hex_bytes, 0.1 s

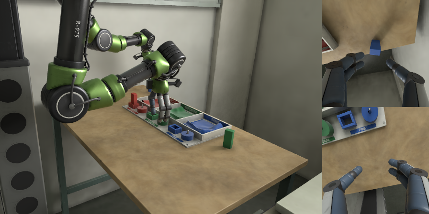R 5 376 914, 0 100 0, 45 0 -89, 60, tips 0 -39 145, 12 38 147, -12 38 146. L -47 394 1618, 20 98 5, -26 0 97, 50, tips 0 34 146, 12 -33 146, -12 -33 147. Base. Camera 513, 1 35 93, 100 -4 0

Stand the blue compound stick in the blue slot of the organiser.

80080080080080080085C8008008008008008008008008008157FF86F8167E98189BC800800800800800800800800800800800800
